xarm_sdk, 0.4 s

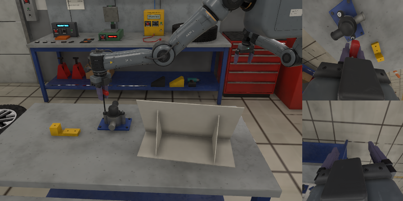R 527 -170 1046, 9 1 -100, 0 -100 -1, 94. L 205 782 1033, 1 0 -100, -61 79 0, 22. Base. Camera -866 709 1554, 87 -14 -47, -17 -98 -2
right.set_servo_cartesian([526.7, -170.0, 1045.8, -179.2, -5.3, 0.0])
right.set_gripper_position(850)
left.set_servo_cartesian([205.3, 781.8, 1032.8, -180.0, 0.4, -142.1])
left.set_gripper_position(196)
base.move(0.0, 0.0, 0.0)

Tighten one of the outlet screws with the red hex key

left.set_servo_cartesian([205.4, 781.6, 1037.3, -179.9, 0.4, -141.2])
left.set_gripper_position(0)
